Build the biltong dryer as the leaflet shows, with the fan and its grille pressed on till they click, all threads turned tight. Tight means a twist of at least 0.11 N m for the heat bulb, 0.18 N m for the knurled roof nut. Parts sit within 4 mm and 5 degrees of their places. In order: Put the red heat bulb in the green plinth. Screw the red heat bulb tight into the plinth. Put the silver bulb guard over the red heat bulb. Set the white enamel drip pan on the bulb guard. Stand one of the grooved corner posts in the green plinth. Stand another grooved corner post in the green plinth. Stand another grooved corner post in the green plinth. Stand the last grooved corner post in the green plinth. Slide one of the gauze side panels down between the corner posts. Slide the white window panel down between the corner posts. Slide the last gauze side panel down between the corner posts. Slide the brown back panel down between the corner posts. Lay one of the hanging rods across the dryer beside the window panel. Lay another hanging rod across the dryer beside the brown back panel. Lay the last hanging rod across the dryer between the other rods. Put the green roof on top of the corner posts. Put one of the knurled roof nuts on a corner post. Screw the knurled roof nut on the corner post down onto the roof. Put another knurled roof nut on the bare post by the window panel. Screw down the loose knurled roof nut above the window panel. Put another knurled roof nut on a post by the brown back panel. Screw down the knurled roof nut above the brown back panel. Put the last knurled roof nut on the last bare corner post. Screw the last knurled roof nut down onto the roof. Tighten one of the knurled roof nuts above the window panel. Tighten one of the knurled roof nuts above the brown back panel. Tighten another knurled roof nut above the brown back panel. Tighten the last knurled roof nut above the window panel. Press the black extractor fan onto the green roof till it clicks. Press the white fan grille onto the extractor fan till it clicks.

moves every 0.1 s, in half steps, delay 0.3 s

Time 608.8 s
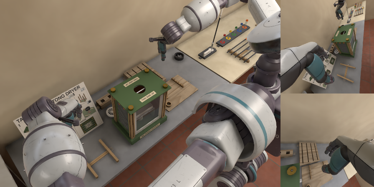C549 R532725523501600500496501600051t521523653i534593655m509594655e634635538 L434700385500600500493500400077t521491654i530394655m506393654e486635264

R549576606502494501500t500490500i500509500m500509500e564538502
R549576606e558536499
R549574606501496502500e550534499
R551578606501496502500e542536498
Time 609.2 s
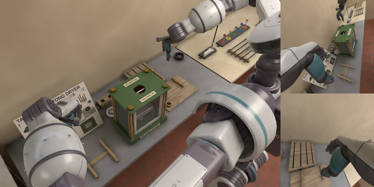C549 R541740544501600499493501600079t521509654i534608655m509608655e648642540 L434700385500600500493500400077t521491654i530394655m506393654e486635264

R550578608502494501500e535536499
R548576608e532540498
R549576606499496502500e532558496
R549576606501496502500
